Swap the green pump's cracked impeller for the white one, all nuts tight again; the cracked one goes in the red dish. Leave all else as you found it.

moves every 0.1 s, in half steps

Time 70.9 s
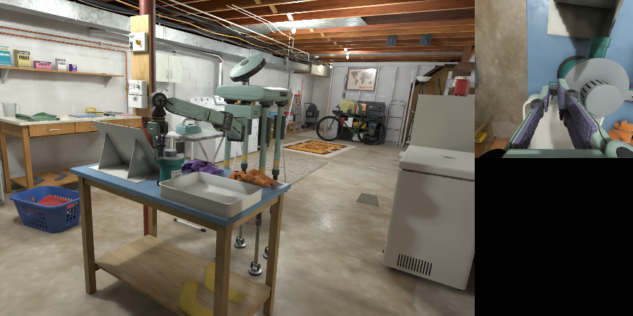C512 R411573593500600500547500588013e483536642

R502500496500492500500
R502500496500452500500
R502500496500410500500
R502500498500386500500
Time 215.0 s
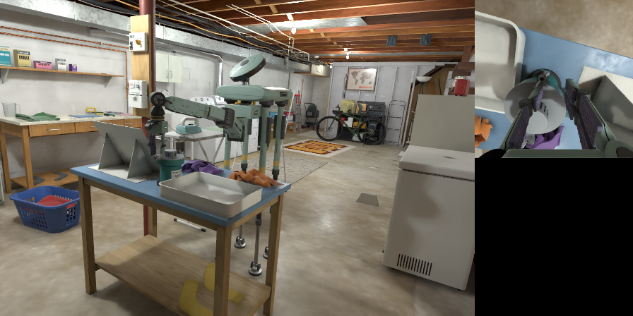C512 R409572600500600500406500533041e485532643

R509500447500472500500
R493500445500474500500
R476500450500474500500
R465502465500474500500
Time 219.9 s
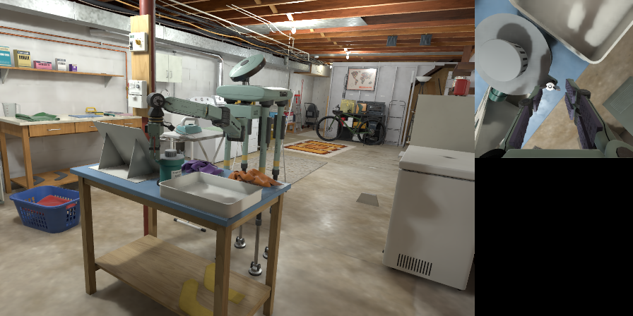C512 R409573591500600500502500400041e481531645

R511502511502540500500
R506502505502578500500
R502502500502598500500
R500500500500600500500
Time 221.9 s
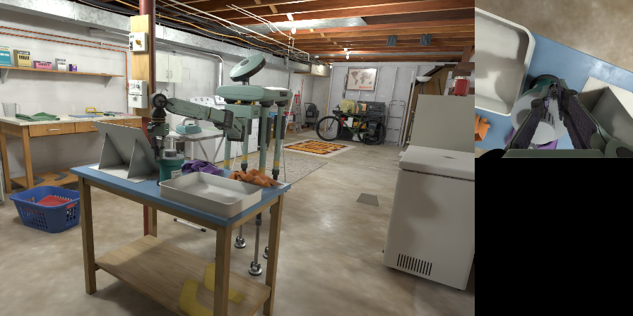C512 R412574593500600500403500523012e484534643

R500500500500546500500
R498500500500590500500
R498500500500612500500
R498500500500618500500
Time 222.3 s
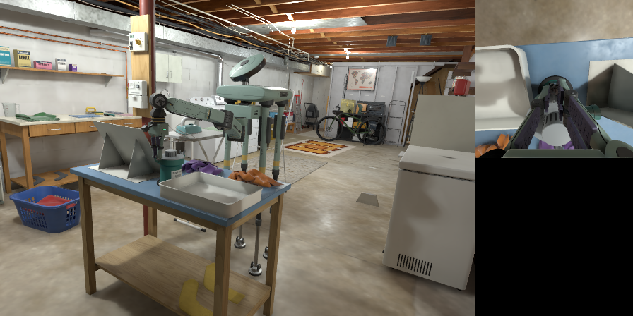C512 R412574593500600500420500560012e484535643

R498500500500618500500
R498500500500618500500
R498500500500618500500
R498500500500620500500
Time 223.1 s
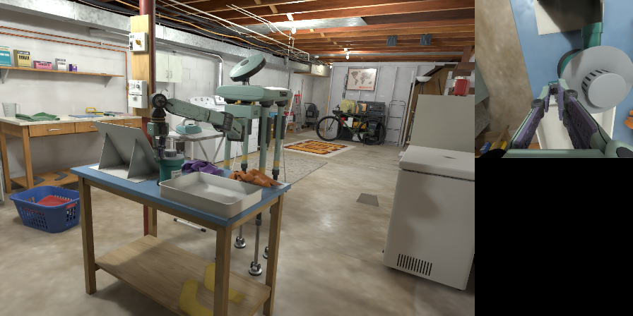C512 R411574593500600500570500572012e483537642

R498500500502534500500
hold
R498500500500506500500
hold
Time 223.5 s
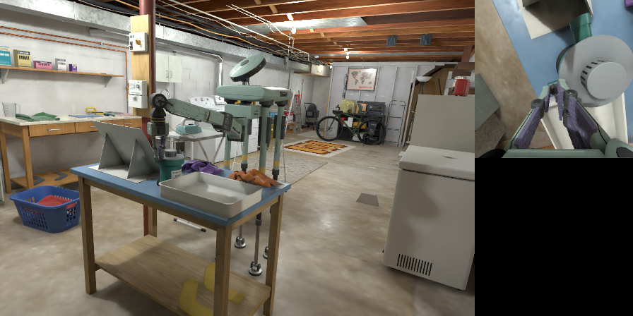C512 R411574593500600500579500561012e483537642

hold
R498500500500502500529
hold
hold
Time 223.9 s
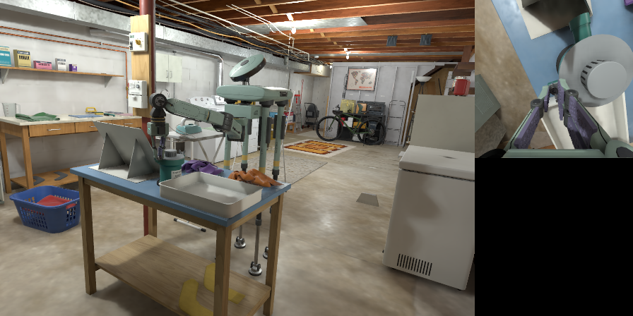C512 R411574593500600500580500560016e483537642

hold
hold
hold
hold
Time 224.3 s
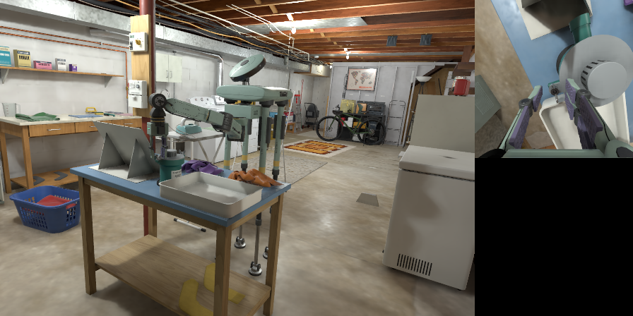C512 R411574593500600500580500560041e483537642

hold
R500498500
R500486500
R500472500500500500529
R502454504
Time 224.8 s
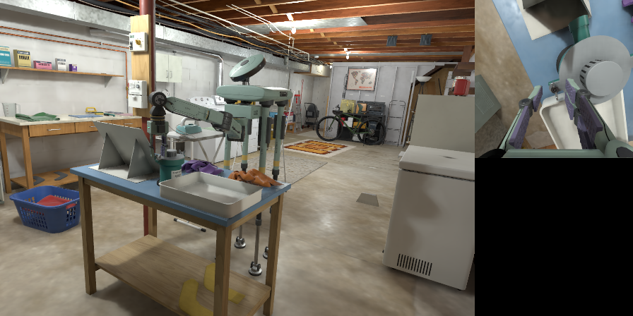C512 R411571593500600500580500560042e482536643

R505442508
R514426521
R525420536
R530424545
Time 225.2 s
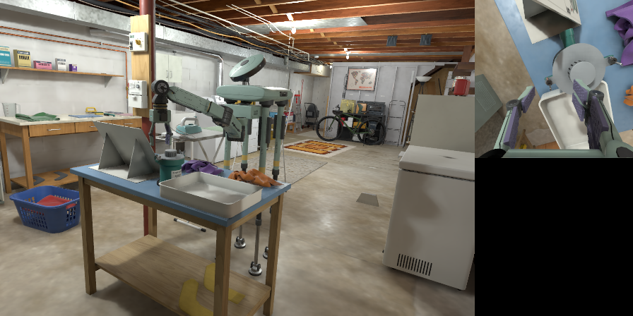C512 R414557597500600500580500560070e483529645

R532436545
R525456536
R518472528
R509486515
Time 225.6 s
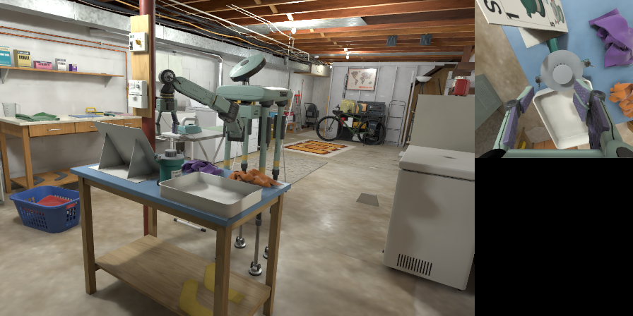C512 R419547604500600499580500560070e490523646

hold
hold
hold
hold
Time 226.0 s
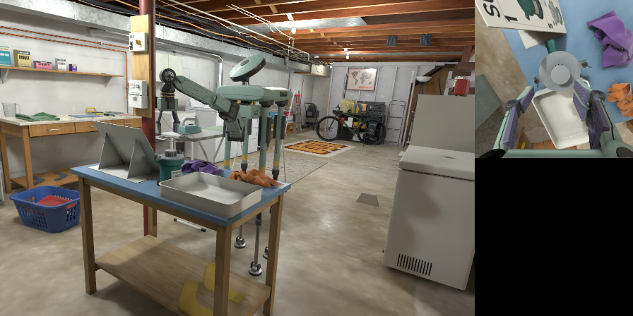C512 R419546606500600500580500560070e490523646

hold
hold
hold
hold
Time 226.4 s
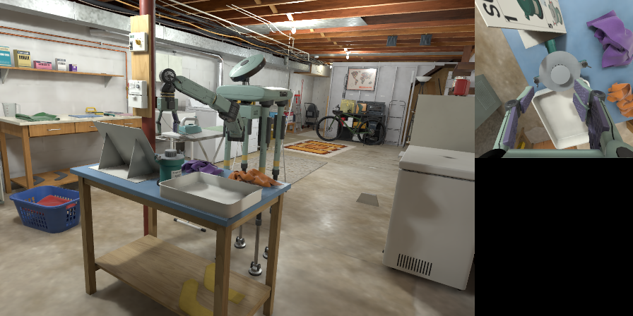C512 R419546606500600500580500560070e490523646

hold
hold
hold
hold
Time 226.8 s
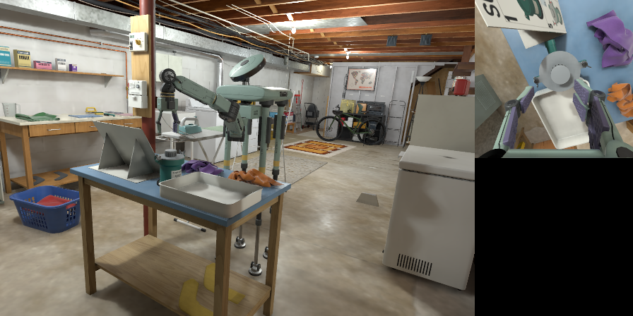C512 R419546606500600500580500560070e490523646

done
